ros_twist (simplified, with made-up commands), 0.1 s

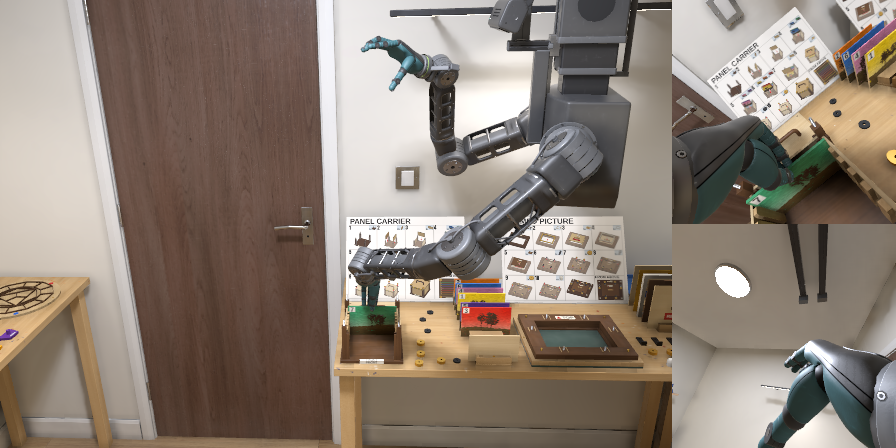R 503 91 834, 53 77 -34, 48 6 88, 96, tips 15 -12 123, 21 106 124, 4 106 125, -13 107 122. L 539 46 115, 2 -4 -100, -7 100 -4, 1, tips 15 -39 125, 20 -55 125, 4 -54 125, -13 -53 121. Base. Camera 241 1653 992, 23 -91 -35, -97 -24 -3

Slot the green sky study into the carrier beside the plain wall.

right_twist: {linear: {x: 0.000, y: 0.000, z: 0.000}, angular: {x: 0.00, y: 0.00, z: 0.00}}
right_gripper: {position: 0.096}
right_thumb: {thumb_x: 0.000, thumb_y: 0.000, thumb_z: 0.000}
right_index: {index_x: 0.000, index_y: 0.000, index_z: 0.000}
right_middle: {middle_x: 0.000, middle_y: 0.000, middle_z: 0.000}
right_ring: {ring_x: 0.000, ring_y: 0.000, ring_z: 0.000}
left_twist: {linear: {x: 0.000, y: 0.000, z: -0.009}, angular: {x: 0.00, y: 0.00, z: 0.00}}
left_gripper: {position: 0.000}
left_thumb: {thumb_x: 0.000, thumb_y: 0.000, thumb_z: 0.000}
left_index: {index_x: 0.000, index_y: 0.000, index_z: 0.000}
left_middle: {middle_x: 0.000, middle_y: 0.000, middle_z: 0.000}
left_ring: {ring_x: 0.000, ring_y: 0.000, ring_z: 0.000}
cmd_vel: {linear: {x: 0.000, y: 0.000}, angular: {z: 0.00}}
